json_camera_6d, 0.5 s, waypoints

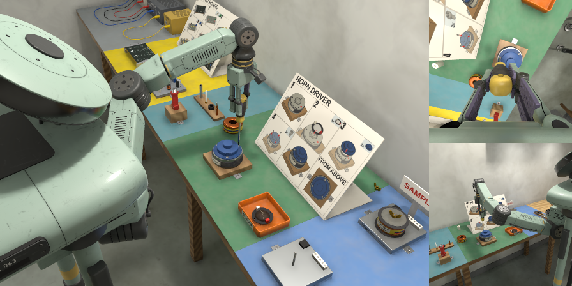R 84 -120 1270, 0 79 62, -70 44 -56, 31. Base. Camera 924, 0 -79 -62
{"arm": {"position": [0.084, -0.120, 1.270], "rotation": [0.713, 0.432, -0.553, -0.701, 0.442, -0.559], "gripper": 0.031}, "base": [0.000, 0.000, 0.000]}

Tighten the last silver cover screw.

{"arm": {"position": [0.081, -0.119, 1.273], "rotation": [-0.379, 0.571, -0.728, -0.925, -0.233, 0.299], "gripper": 0.000}, "base": [0.000, 0.000, 0.000]}
